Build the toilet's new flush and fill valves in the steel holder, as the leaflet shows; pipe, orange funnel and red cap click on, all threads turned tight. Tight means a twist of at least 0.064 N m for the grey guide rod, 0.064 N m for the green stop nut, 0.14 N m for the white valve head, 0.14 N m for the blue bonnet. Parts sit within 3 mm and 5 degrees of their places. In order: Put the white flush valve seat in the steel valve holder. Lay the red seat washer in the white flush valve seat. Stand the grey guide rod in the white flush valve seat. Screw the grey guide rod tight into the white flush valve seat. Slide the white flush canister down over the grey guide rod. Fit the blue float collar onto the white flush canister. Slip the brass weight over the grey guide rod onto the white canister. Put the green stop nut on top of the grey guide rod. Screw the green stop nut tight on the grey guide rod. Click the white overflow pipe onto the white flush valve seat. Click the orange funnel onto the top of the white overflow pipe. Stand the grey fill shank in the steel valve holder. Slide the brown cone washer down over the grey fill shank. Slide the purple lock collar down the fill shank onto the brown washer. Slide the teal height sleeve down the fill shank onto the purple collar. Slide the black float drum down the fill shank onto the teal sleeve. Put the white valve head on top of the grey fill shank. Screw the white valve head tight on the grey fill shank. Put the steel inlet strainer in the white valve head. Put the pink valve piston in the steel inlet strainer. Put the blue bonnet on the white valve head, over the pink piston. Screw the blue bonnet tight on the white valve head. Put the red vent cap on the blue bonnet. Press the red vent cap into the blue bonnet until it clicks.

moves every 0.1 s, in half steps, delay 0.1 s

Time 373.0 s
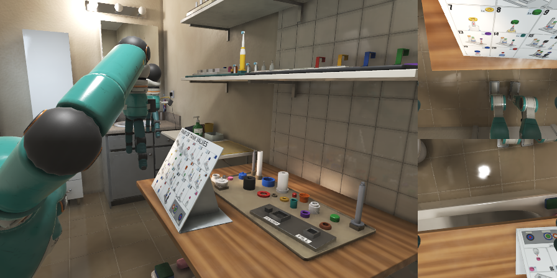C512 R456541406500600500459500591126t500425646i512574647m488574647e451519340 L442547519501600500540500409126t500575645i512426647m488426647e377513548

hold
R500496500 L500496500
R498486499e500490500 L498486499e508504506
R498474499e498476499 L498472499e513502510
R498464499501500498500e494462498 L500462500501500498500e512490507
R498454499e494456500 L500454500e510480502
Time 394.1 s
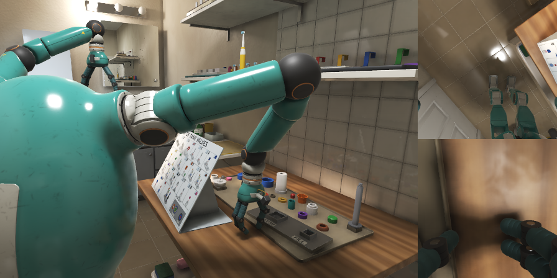C512 R531608441498600500412498453041t500463647i512520647m488520647e544494390 L381504537501600500598500483126t500575645i512426647m488426647e330480494

R459512472
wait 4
Rt500544483
hold
hold
hold
R458512474t500544483
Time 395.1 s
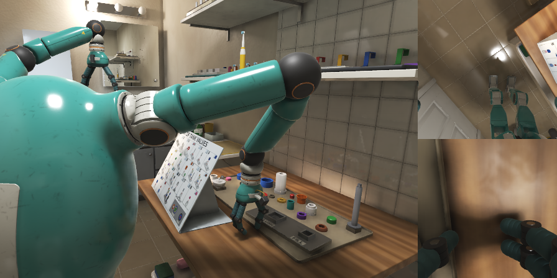C512 R530608440498600500412498453041t500463647i512520647m488520647e544494390 L382504537500600500598500483126t500575645i512426647m488426647e330480494

R453512470
R453510470t500545483
hold
hold
R475510480
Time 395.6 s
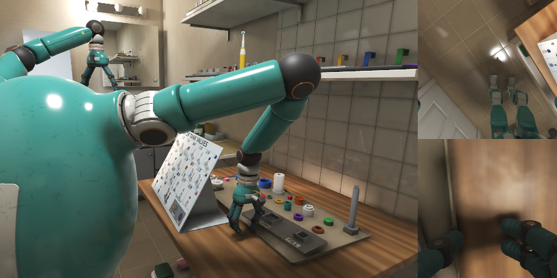C512 R527608439497600499412497453035t500468646i512520647m488520647e544494390 L381504537501600500598500483126t500575645i512426647m488426647e330480494

R492510490
R513510499
R527506506
R530498509
R520480506t500519490
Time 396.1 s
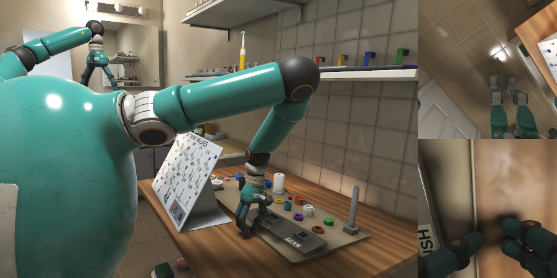C512 R534609442494600497412493453005t500498637i512520647m488520647e544496392 L381504536501600500598499483126t500575645i512426647m488426647e330480494

R508460503t500497502
R502444501t500478512
R499438502t500475512e486476464
R498458499t500482507
hold
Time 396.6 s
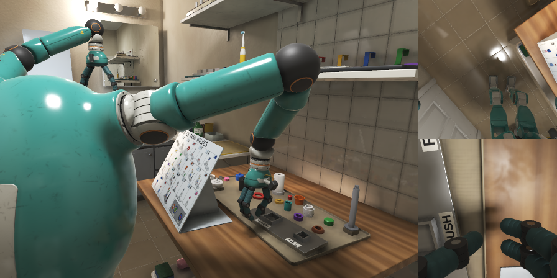C512 R535596442493600497412493452022t500482645i512520647m488520647e541490385 L381504536501600501598499483126t500575645i512426647m488426647e330480494

Rt500496501
hold
R499502504t500496500i500504500m500504500
R492500526t500488500i500512500m500512500
R485500555t500480500i500520500m500520500
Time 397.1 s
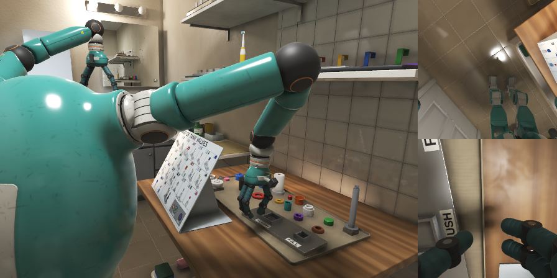C512 R534595446493600496412492452039t500471646i512527647m488527647e542491387 L381504536501600501598499483126t500575645i512426647m488426647e330480494

R477500576500502500500t500483500i500518500m500518500
R474500589
R472500595501506498500
R472500595502510497500
R470500593502514497500t500499500
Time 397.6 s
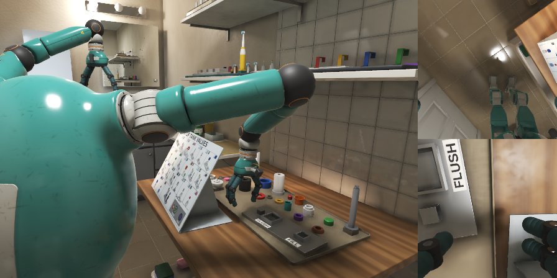C512 R527595468494600497410493456067t500458645i512542647m488542647e546501405 L381504536501600501598499483126t500575645i512426647m488426647e330480494

R470500593502516497500
R472500595503516495500e492528584
R472500595503516495500
R470500593501516496500
R470498593501516496500
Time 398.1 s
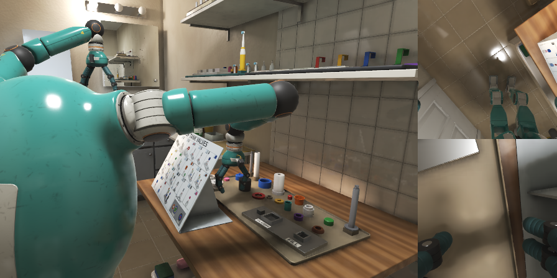C512 R519595494497600499404497471068t500457646i512542647m488542647e544510428 L381504536501600501598499483126t500575645i512426647m488426647e330480494

R470500593503516495500
R470500593502514497500
R470500593501508498500e454518582
R470498593
R475498582501500498500
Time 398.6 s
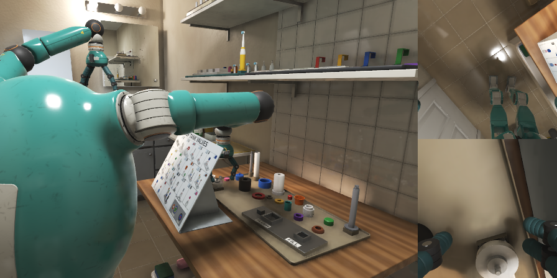C512 R510594520499600500402499480068t500457646i512542647m488542647e532516451 L381504536501600501598499483126t500575645i512426647m488426647e330479493

R479502566
R489500538
R497500512
hold
hold
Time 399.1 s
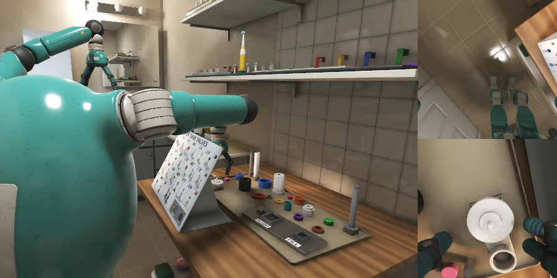C512 R507594529500600500402500480068t500457646i512542647m488542647e526518458 L381504536501600501598499483126t500575645i512426647m488426647e330480494

hold
hold
R498510499
R498522496
R498534496
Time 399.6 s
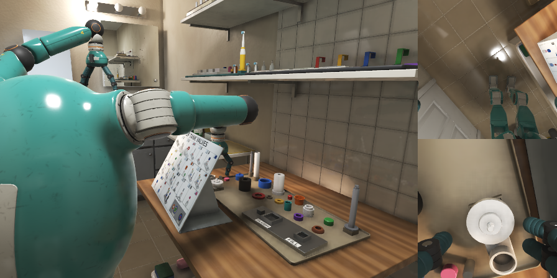C512 R507598529500600500402500480068t500457646i512542647m488542647e526520458 L381504536501600500598499483126t500575645i512426647m488426647e330480494

R498538499
R500534500
R500528500
R500514500
hold
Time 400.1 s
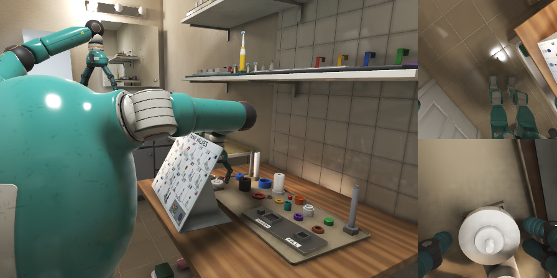C512 R507605529500600500402500480068t500457646i512542647m488542647e525524459 L381504536501600500598499483126t500575645i512426647m488426647e330480494

R500500500
hold
Rt500504500i500496500m500496500
Rt500505500i500495500m500495500
Rt500505500
Rt500505500i500495500m500495500
Rt500505500i500495500m500495500
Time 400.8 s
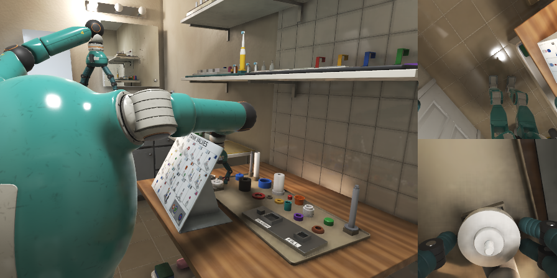C512 R507605529500600500402500480058t500462646i512537647m488537647e525524459 L381504536501600500598499483126t500575645i512426647m488426647e330480494

Rt500505500i500495500m500495500
Rt500505500i500495500m500495500
Rt500501500i500499500m500499500
Rt500506499i500495499m500496499
Rt500511497i500491498m500492498
Rt500515497i500489498m500489498
R500496500t500514497m500490498
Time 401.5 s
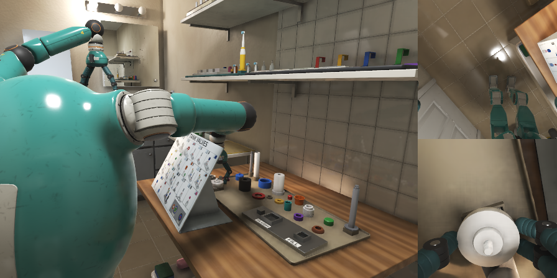C512 R507605529500600500402500480051t500466645i512534647m488533647e525524459 L381504536501600500598499483126t500575645i512426647m488426647e330480494

R500490500t500514497i500489498m500489498
R503476495
R507464486e517472485
R518462464e531464468
R528464444500498500500
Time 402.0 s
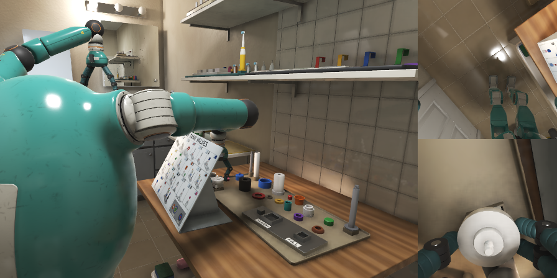C512 R509598525500600500402500480050t500466645i512534647m488533647e529519455 L381504536501600500598499483126t500575645i512426647m488426647e330480494

R539464428
R546466418499496502500
R551472411
R551476411500496500500
R551482411500496500500
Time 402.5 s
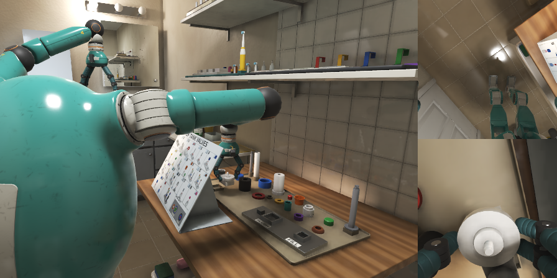C512 R520590505500600501403500478050t500466645i512534647m488533647e542510433 L381504536501600500598499483126t500575645i512426647m488426647e330480494

R553488411497496501500
R555492409497496501500
R555498409500496500500
R555504412500496500500
R555510412497496501500
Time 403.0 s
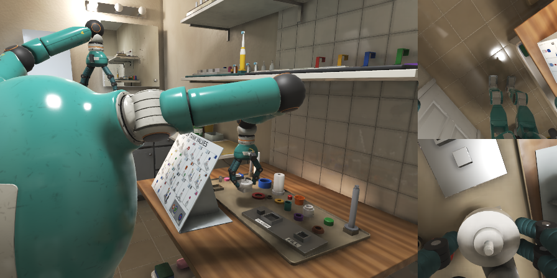C512 R537588478500600501404500473050t500466645i512534647m488533647e546501408 L381504536501600500598499483126t500575645i512426647m488426647e330480494

R554518413497496501500
R552526417500496500500
R548532426500496500500
R538532441
R521520469
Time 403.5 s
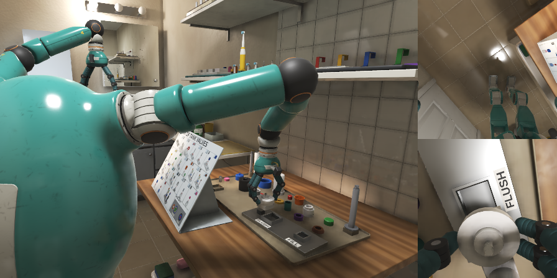C512 R549595458500600500404500470050t500466645i512534647m488533647e545496394 L381504536501600500598499483126t500575645i512426647m488426647e330480494

R507506490
hold
hold
hold
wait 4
R504506505502498501500
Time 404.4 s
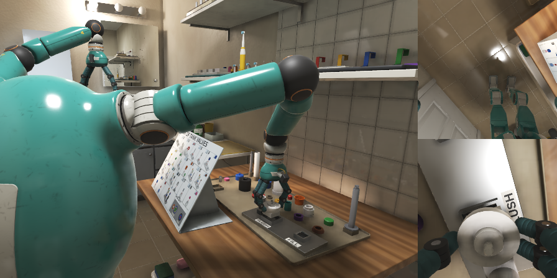C512 R551597456500600500405500470050t500466645i512534647m488533647e545496394 L381504536501600500598499483126t500575645i512426647m488426647e330480494

R507514507
R507512504
hold
R498504499
R498508499
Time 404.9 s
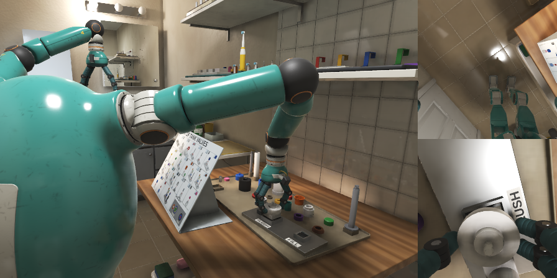C512 R552599457499600501405500470050t500466645i512534647m488533647e545497395 L381504536501600500598499483126t500575645i512426647m488426647e330480494

R500512500
R500512500
R500510500
R500508500
hold
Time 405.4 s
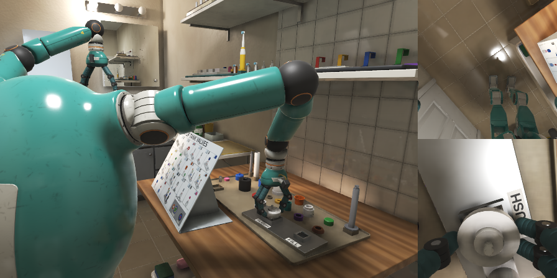C512 R552602457499600501405500470050t500466645i512534647m488533647e546498396 L381504536501600500598499483126t500575645i512426647m488426647e330480494

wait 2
Rt500507499i500494499m500495499
R500496500t500501500i500499500m500499500
R500492500t500498500i500502500m500502500
R502486501t500497500i500503500m500503500
R501472503t500497500i500504500m500504500
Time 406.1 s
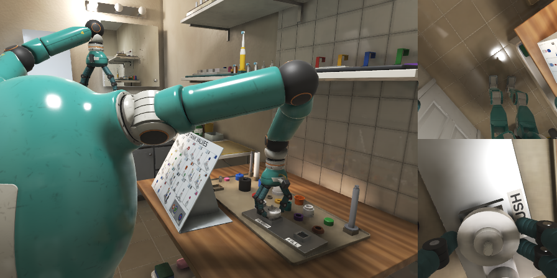C512 R552600457499600501405500470055t500464646i512536647m488535647e545497396 L381504536501600500598499483126t500575645i512426647m488426647e330480494

R499460509t500493500i500507500m500507500
R499460526i500505500
R497466547
R498480564
R498492567
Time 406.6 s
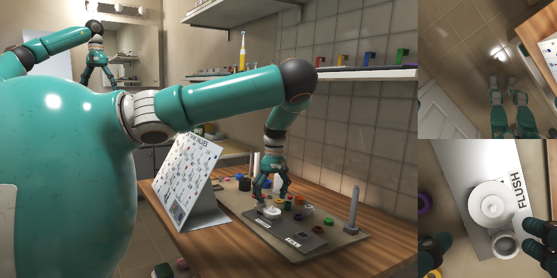C512 R552591468499600501405499469067t500457646i512541647m488542647e546498399 L381504536501600500598499483126t500575645i512426647m488426647e330480494

R500498543
hold
R500498500
hold
hold
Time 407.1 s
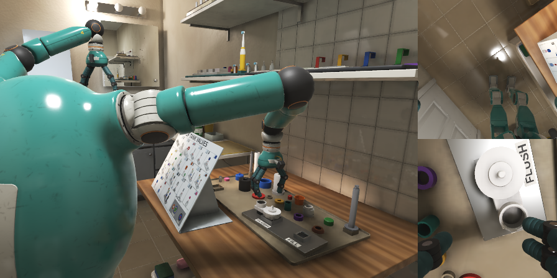C512 R552591472499600501405500470068t500457646i512541647m488542647e546500403 L381504536501600501598499483126t500575645i512426647m488426647e330480494

hold
Rt500498500i500502500m500502500
Rt500490502i500510502m500509502
Rt500481503i500520502m500520502
Rt500473500i500523500m500523500
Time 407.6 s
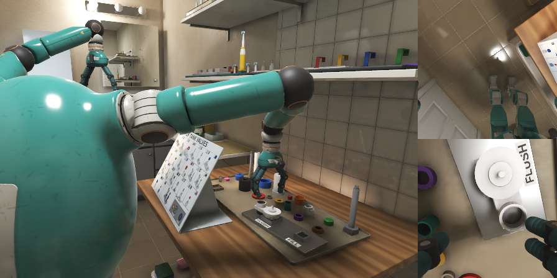C512 R552591472499600501405500470087t500447648i512551649m488551649e546500403 L381504536501600500598499483126t500575645i512426647m488426647e330480494

Rt500481499i500523498m500523498
Rt500486497
hold
Rt500497499
hold
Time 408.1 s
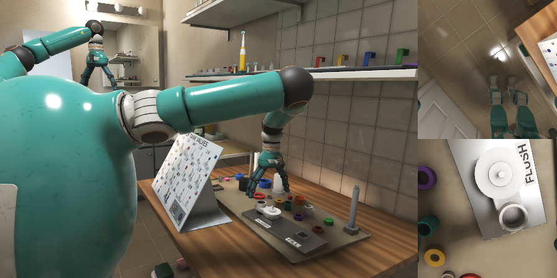C512 R552591472499600501405500470126t500425646i512574647m488574647e546500403 L381504536501600500598499483126t500575645i512426647m488426647e330480494

R501506513500498500500t500509500i500491500m500491500
R499514533500496500500t500512500i500488500m500488500e501508534
R499522555500494500500t500511500i500489500m500489500e500518553
R499526572501494498500t500508499i500490499m500490499e499534565
R499532577498492499500t500507500i500489500m500489500e495540572
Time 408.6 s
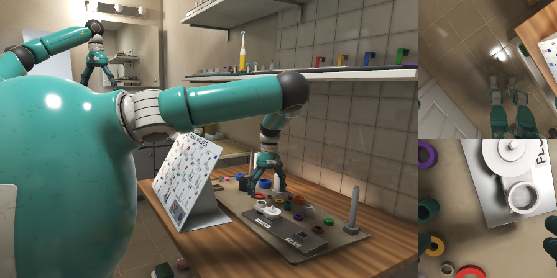C512 R551595483500600501406500466105t500438646i512560647m488560647e546505414 L381504536501600501598499483126t500575645i512426647m488426647e330480494

R498534578498490499500t500506500i500489500m500489500
R497532583500490500500t500506500i500488500m500488500
R498532581500492500500t500507500i500489497m500489497
R498530574501492498500t500507499i500489492m500489492
R499526565501492498500t500508500i500494495m500494495
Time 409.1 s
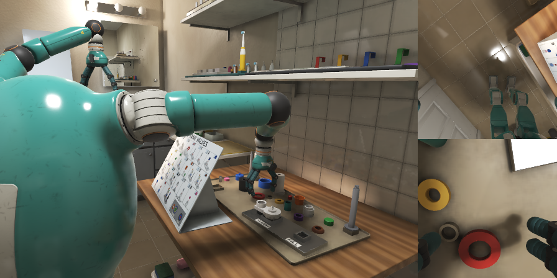C512 R551604505499600500409499458076t500448646i512542644m488542644e541517435 L381504536501600500598499483126t500575645i512426647m488426647e330480494

R500518543t500509497i500496494m500496494
R499508519t500509494
Rt500506495i500499500m500499500
Rt500502503i500497499m500497499
R500500500t500499501i500500499m500500499
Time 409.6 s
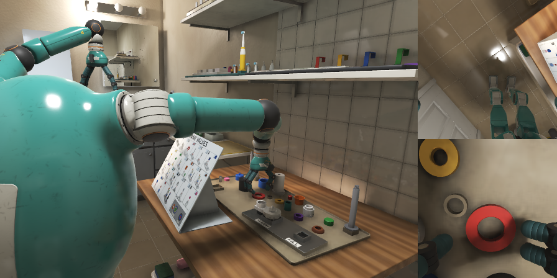C512 R551606510500600500410500456061t500459643i512536639m488537639e539521441 L381504536501600501598499483126t500575645i512426647m488426647e330480494

R498508499t500503496i500501500m500501500
R497518498t500506497i500498500m500498500
R495528497t500501496i500500499m500500499
R498530499t500501499i500498500m500498500
R500522500t500505498i500496499m500496499
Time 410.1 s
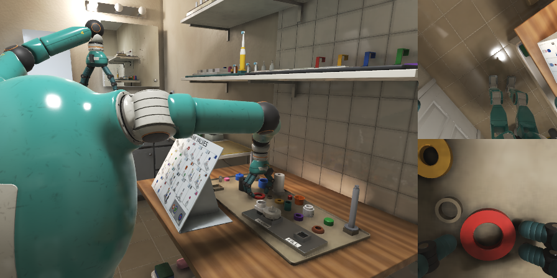C512 R550611510500600500410500456056t500463638i512536638m488536638e538524441 L381504536501600500598499483126t500575645i512426647m488426647e330480494

R500512500t500499498i500501500m500501500
hold
R497508498t500497499m500503500
Ri500504501m500504501
Rt500503496i500498494m500498494
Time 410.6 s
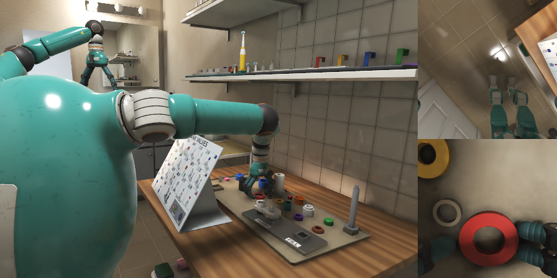C512 R550612510500600500410500456055t500462636i512534637m488534637e538524442 L381504536501600500598499483126t500575645i512426647m488426647e330480494

R498508499t500505494
R498508499t500506495i500497495m500497495
R498504499i500496498m500496498
R500502500t500498503i500501500m500496499
Rt500499504i500499500m500499500
